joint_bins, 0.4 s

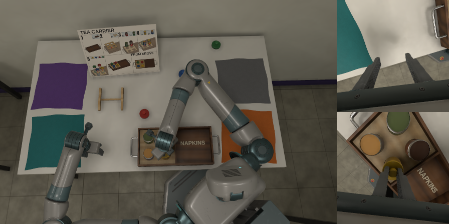R joints 97 8 -88 129 97 -88 117, 352 41 114, 0 0 -100, 8 -100 0, 21. L joints 98 54 -87 108 97 -97 7, 570 315 157, 0 0 -100, -74 -67 0, 67. Torso joints 636. Base. Camera 170 171 1417, 24 -20 -95, -64 -77 0

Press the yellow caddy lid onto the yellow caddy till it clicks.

126 128 126 128 125 129 128 0 128 128 128 128 128 128 128 134 128 128 128 128
